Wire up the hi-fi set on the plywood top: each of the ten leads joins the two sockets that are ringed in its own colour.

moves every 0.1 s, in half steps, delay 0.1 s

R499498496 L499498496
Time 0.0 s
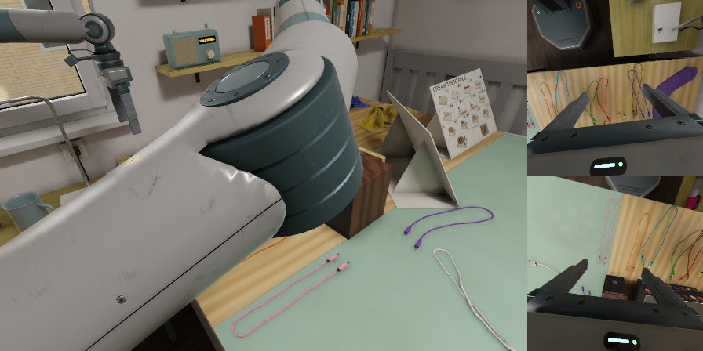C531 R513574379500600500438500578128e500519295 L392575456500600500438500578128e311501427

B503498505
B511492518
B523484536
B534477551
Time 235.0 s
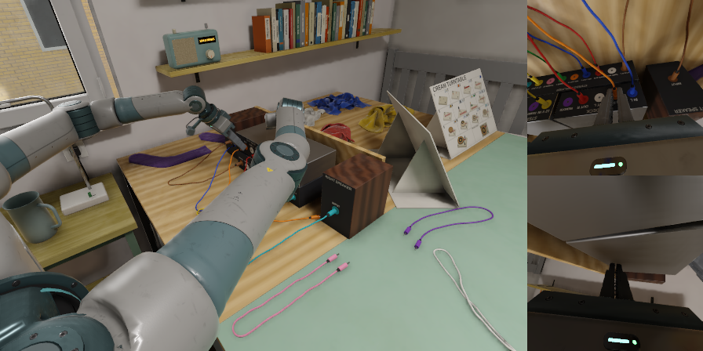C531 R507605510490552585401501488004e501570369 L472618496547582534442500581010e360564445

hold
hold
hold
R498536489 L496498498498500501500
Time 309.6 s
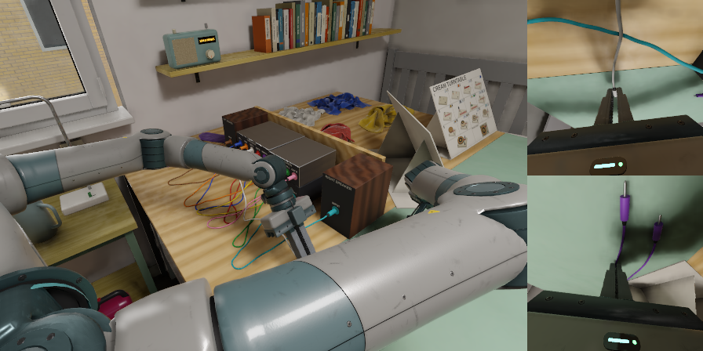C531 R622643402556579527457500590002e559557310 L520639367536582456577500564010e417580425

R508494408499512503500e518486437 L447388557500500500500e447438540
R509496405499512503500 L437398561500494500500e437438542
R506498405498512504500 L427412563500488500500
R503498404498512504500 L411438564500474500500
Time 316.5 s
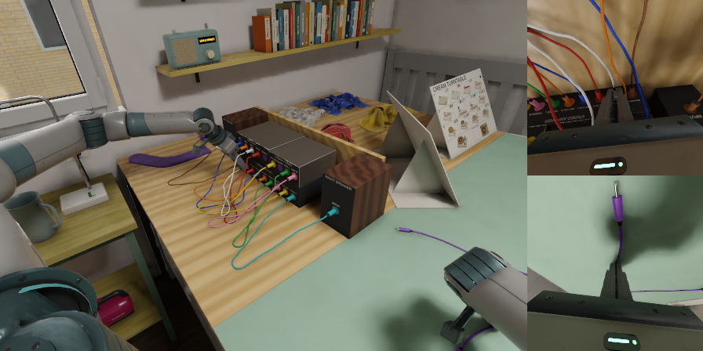C531 R609645335553582522463500593002e562557242 L471639494539587531439499579010e364571444

R441492523500548500500
R430496525500556500500
R428498526500562500500
R426502526498564501500e511496635
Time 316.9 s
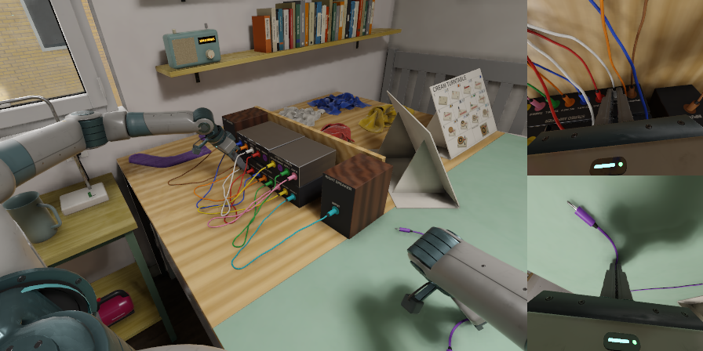C531 R601644338556582511482499598002e565556254 L471639494539587531439499579010e364571444

R426502526498564501500 Le504498499
R435500522497556499500
R449498517499544498500
R468500507500526500500 L495496496
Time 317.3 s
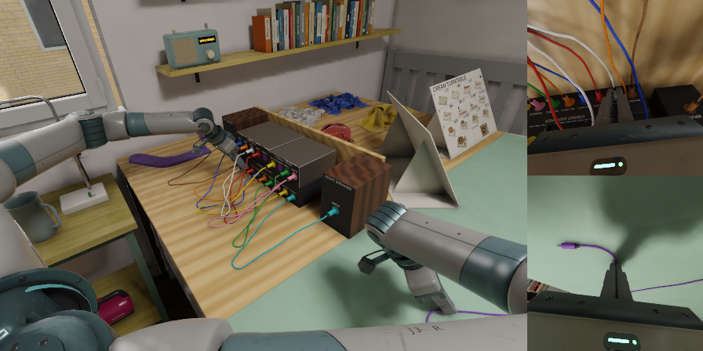C531 R588645343556582487523500597002e566555275 L471639494539587531439499579010e364570444

R484500501502512499518 L495496496500500500511
R494498499
R497498499500500500500
hold
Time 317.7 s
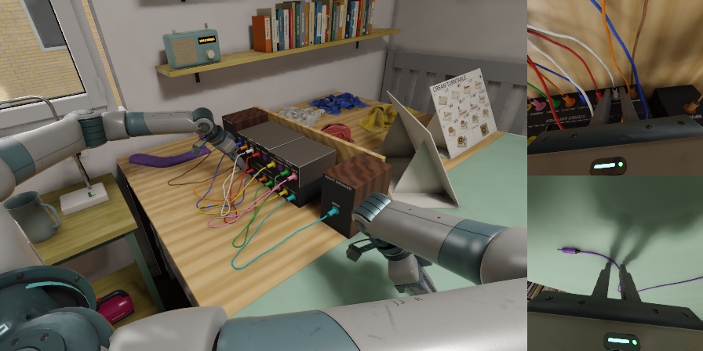C531 R584645344554582481534500594020e566555281 L470639494540587531439500579021e363570444

L496498498
R499498498 L486490490
R496496498 L471476478
R488484501 L447458461
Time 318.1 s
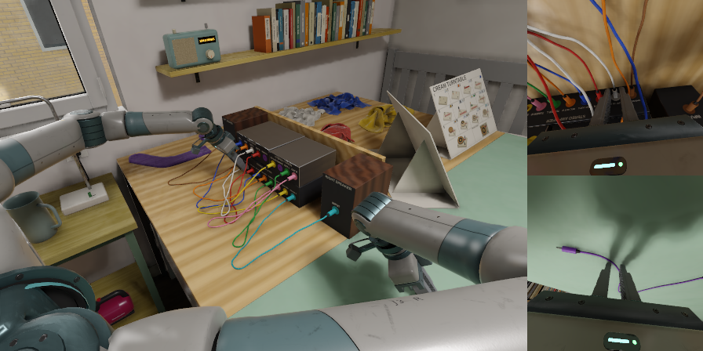C531 R584645344554582480534500594020e566555281 L470639494539587531439500579021e363570444

R479470504500496500500 L429444444e421470500
R474468508502476499500 L415436434e407460497
R475474509502452499500 L409430429e401462492
R481484511503428498500 L405428426e400464487
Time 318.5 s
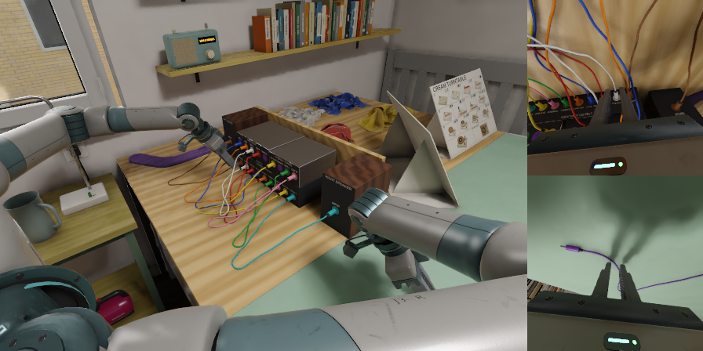C531 R583643345554582481532500595020e566554281 L462632487539586531439499579021e350565444

R484488513502416496500 L406424424
R483492514502412496500 L404426425
R480494513502410496500e493506392 L412428429498502501486
R478492514502410496500e488504388 L450428454499510496500
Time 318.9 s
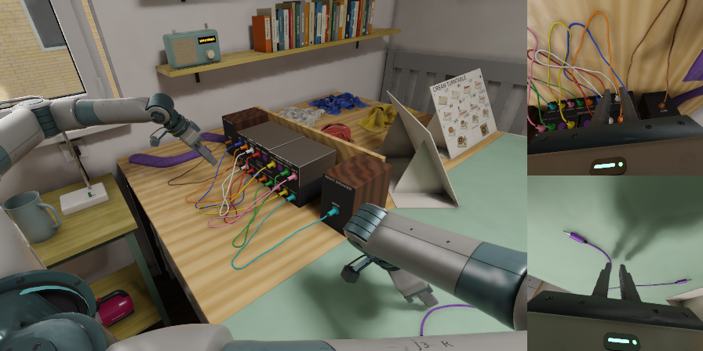C531 R579640347558581509486499599020e566554266 L444618474540586532439499579021e332559441

R477494513502410496500 L496432483502520489500
R475494512502410496500e478522387 L554442519504528485500
R475494512502410496500 L589460546505532482500
R473494511501412497500 L609470559507532481500
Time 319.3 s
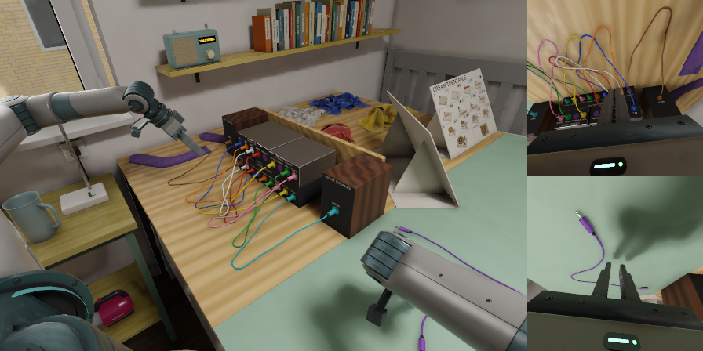C531 R576639349549580535443499582020e563556247 L439608469545584530444501583003e324556439

R474494508502416499500 L612474563507532481500
R474492508502422499500 L604474558507530481500
R474492505503430498500 L595476552505526482500e576514517
R477492506503434498500 L587480548505524482500e575512515
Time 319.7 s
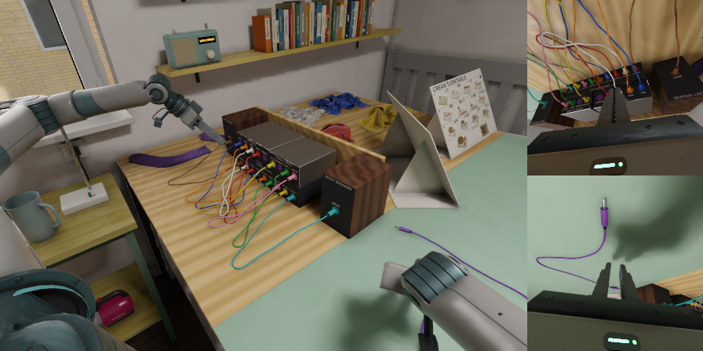C531 R572639351527579555410499545020e559558233 L457603478558578522461503592003e337558442

R477494506504438499500 L582480546506522484500
R479494504503440501500 L578480544507522486500
R479494504503442501500 L577480543507522486500
R478494503503438501500 L580480545506522484500
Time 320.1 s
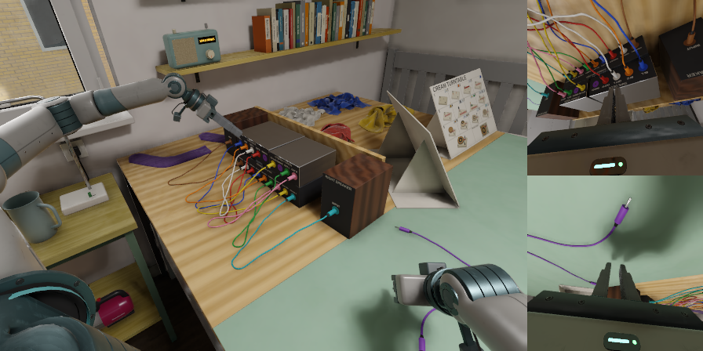C531 R568638352502578562400499504020e558558229 L473599487569572514477503597003e349560444

R475494502503434501500 L583480548506524484500
R473492503503432501500 L585480549506524484500
R475492502504436502500 L581486542506522487500
R477492501504442502500 L575490537506520487500
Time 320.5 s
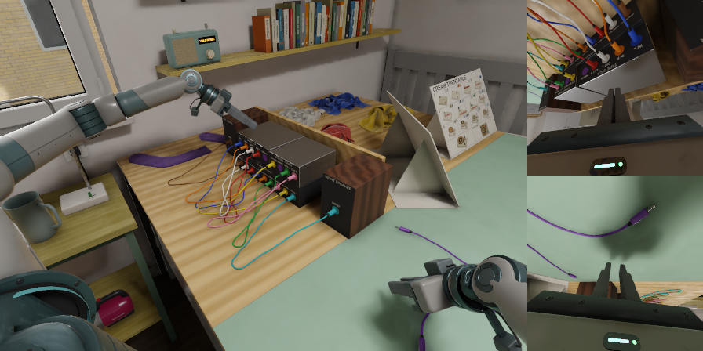C531 R564638353479577560405499468020e559558234 L488596496576565505492502600003e366564444

R478492500503444501500 L569494531504518488500
R476492499503436501500 L563512523503512491500
R476492499503424501500 L557532513
R474492498502416503500 L541548504
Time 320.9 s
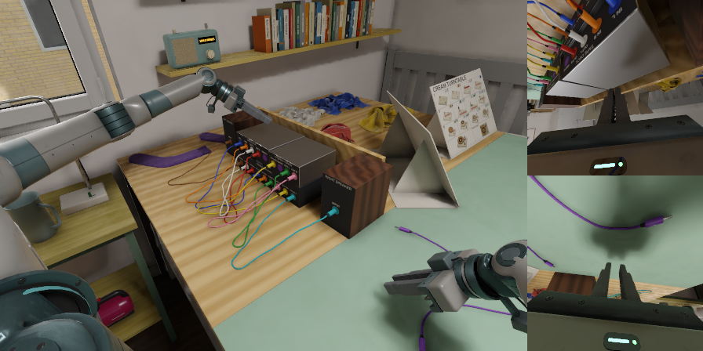C531 R561637353459576550422499437020e562558242 L500595501580559497503501600003e389565441

R474492498502412503500e520526619 L522548500e550510481
R475492495501418502500e514526618 L504540499e528512488
R479494494503426501500e508522610 L497528499
R486494493503444501500e503508584 L495520496
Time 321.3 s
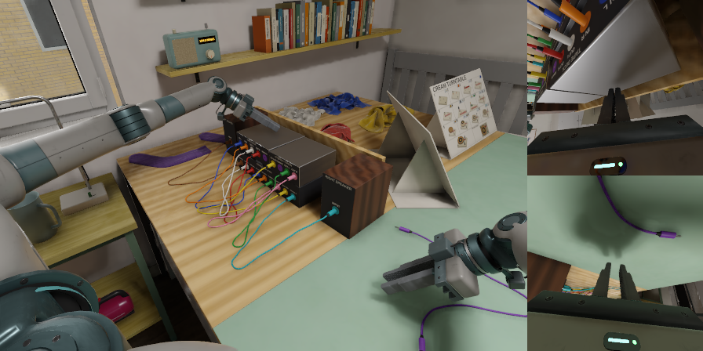C531 R558636353438575525461499408020e566561260 L506604502581559497504500600003e398567437

R491496494503462501500 L496520493
R495496496500478500500 L494526494
R497498499499488498500 L493532497
L494534499
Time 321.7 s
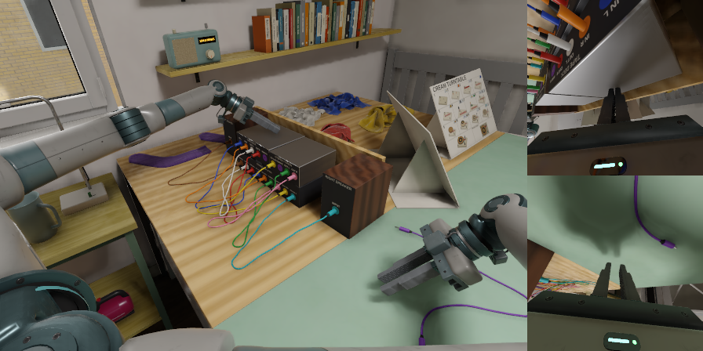C531 R556635351433574509488501401020e566562271 L507605502582558497504499600003e398568437

L494536499
R499500503500500500500
hold
hold
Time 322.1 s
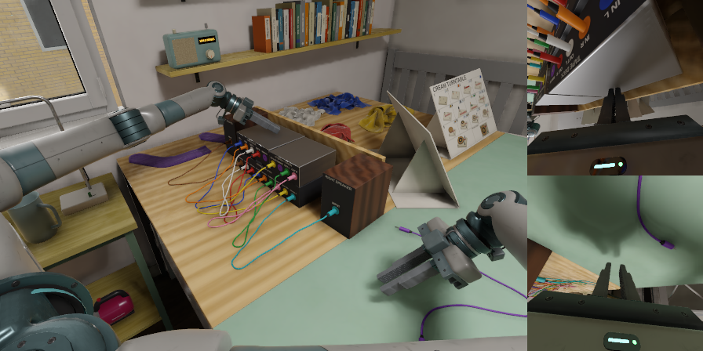C531 R556635351434575507490500400020e566562273 L507605502583556498503499600003e399569437

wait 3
R499500506
R500500507
hold
hold
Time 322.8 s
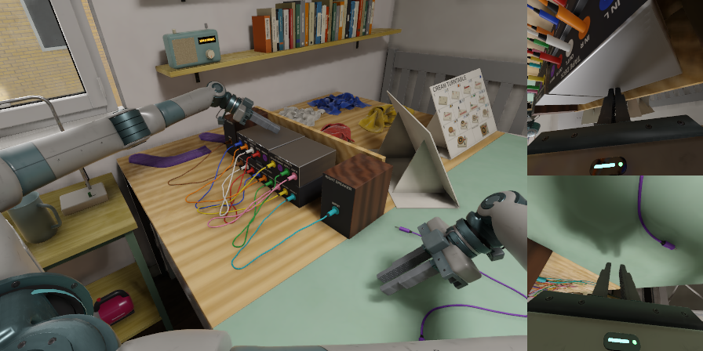C531 R556635352434574507490500400020e566562273 L507605502583556498503499600003e399569437

hold
R503498491500490500506
R508498480500478500500
R514498471500466500500
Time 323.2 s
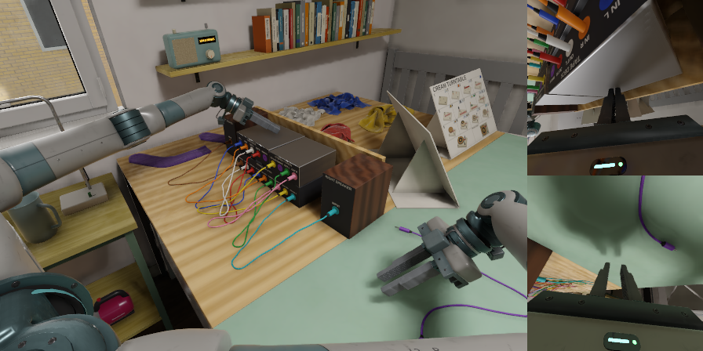C531 R556635352433574506491500400026e566562274 L507605502583556498503499600003e399569437

R517500467498458501500
R519500463498456501500
R519500461497454499500e495494542
R521498459499454498500
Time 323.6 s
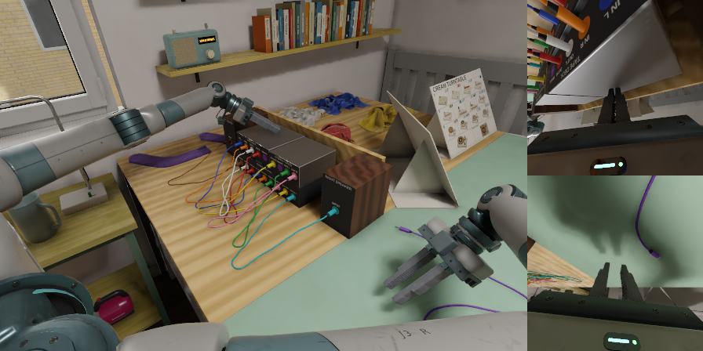C531 R559635346433574492513501401026e566563279 L507605502583556498503499600003e399569437

R522498461499454498500
R520498462500454500500
R520500462500454500500
R522500461500454500500
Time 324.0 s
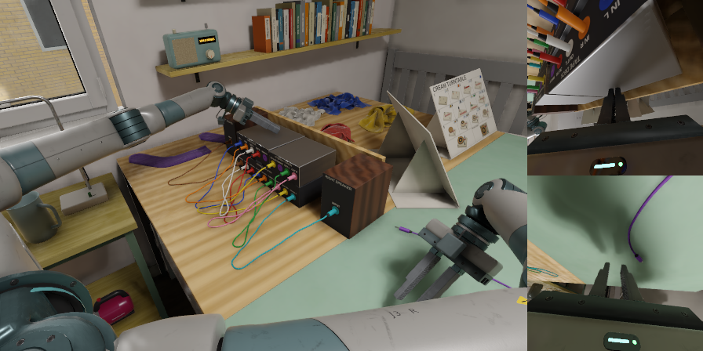C531 R563635339438574475539501408026e565562285 L507605502583556498503499600003e399569437

R525500462499456498500
R524498464497456499500
R521498467497458499500e497492517
R517498474500466500500e499490513
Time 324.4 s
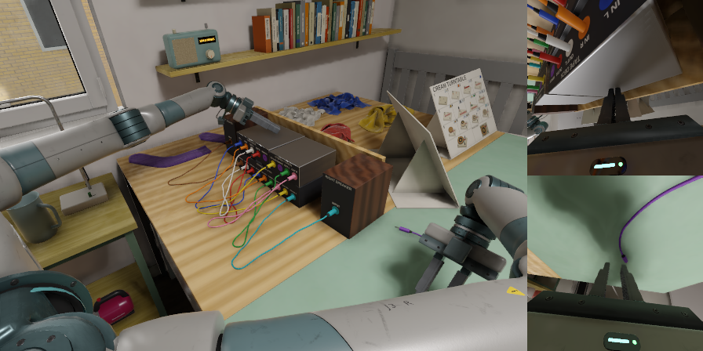C531 R567635332448574458564500423026e565562287 L507605502583556498503499600003e399569437

R514498481500474500500
R509498489
R504498495499492498500
R501500497499496498500
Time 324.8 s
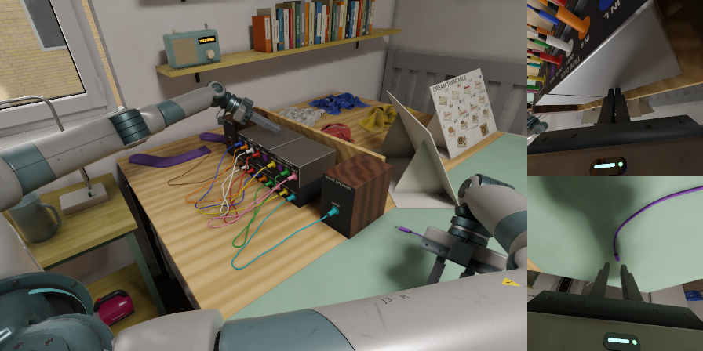C531 R570635328455574451574501433026e565561288 L507605502583556498503499600003e399569437

hold
R498500501
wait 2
R493516497
R488532493500498500500
